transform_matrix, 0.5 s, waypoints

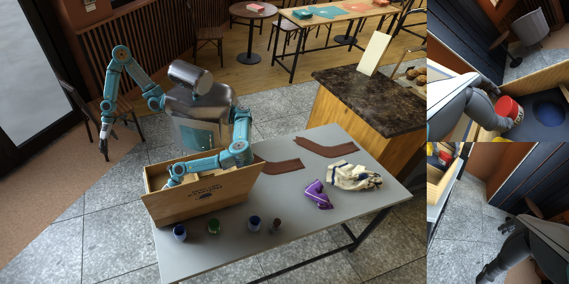R 348 -447 145, 0 0 -100, 100 0 0, 96, tips 15 -12 123, 21 106 124, 4 106 125. L 607 -20 90, 15 -7 -99, -90 42 -16, 58, tips 15 -10 124, 20 -84 125, 4 -83 125. Base. Camera 1146 409 1162, -68 -21 -70, -28 96 -2
right matrix: -0.001 1.000 0.000 0.348 1.000 0.001 0.001 -0.447 0.001 0.000 -1.000 0.145; gripper: 0.096; thumb: 0.015 -0.012 0.123; index: 0.021 0.106 0.124; middle: 0.004 0.106 0.125
left matrix: -0.421 -0.895 0.147 0.607 -0.907 0.415 -0.069 -0.020 0.000 -0.162 -0.987 0.090; gripper: 0.058; thumb: 0.015 -0.010 0.124; index: 0.020 -0.084 0.125; middle: 0.004 -0.083 0.125
base: 0.000 0.000 0.000

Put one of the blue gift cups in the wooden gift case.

right matrix: -0.001 1.000 0.000 0.348 1.000 0.001 0.001 -0.447 0.001 0.000 -1.000 0.144
left matrix: -0.425 -0.892 0.156 0.597 -0.905 0.419 -0.071 -0.016 -0.002 -0.171 -0.985 0.130; gripper: 0.056; thumb: 0.015 -0.011 0.124; index: 0.021 -0.082 0.125; middle: 0.004 -0.082 0.125
